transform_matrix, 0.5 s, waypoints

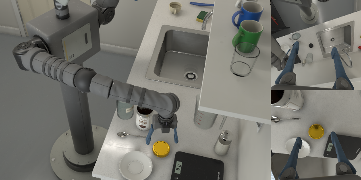R 704 -69 85, 0 0 -100, 71 70 0, 112. L 323 241 538, 0 0 -100, 0 100 0, 124. Camera 1121 -766 1276, -43 52 -73, 76 65 2
right matrix: -0.704 0.710 -0.003 0.704 0.710 0.704 0.002 -0.069 0.003 -0.001 -1.000 0.085; gripper: 0.112
left matrix: -1.000 0.000 0.000 0.323 0.000 1.000 -0.001 0.241 0.000 -0.001 -1.000 0.538; gripper: 0.124

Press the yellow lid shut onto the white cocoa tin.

right matrix: -0.705 0.710 -0.006 0.704 0.710 0.705 0.000 -0.069 0.005 -0.004 -1.000 0.056
